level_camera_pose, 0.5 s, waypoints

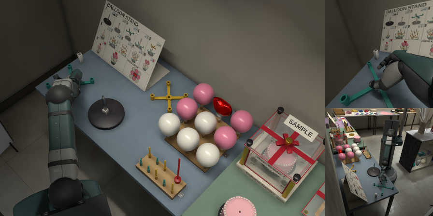R -465 1522 1269, -60 67 43, 58 1 81, 28, tips 15 18 124, 15 77 126, 7 44 74. Base. Camera 1597, 1 82 58, 100 -1 0
R384881567440567543558501581028t500500500i500500500m500500500 B500500500

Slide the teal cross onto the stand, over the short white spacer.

R384895568440567543558500581028m500500499
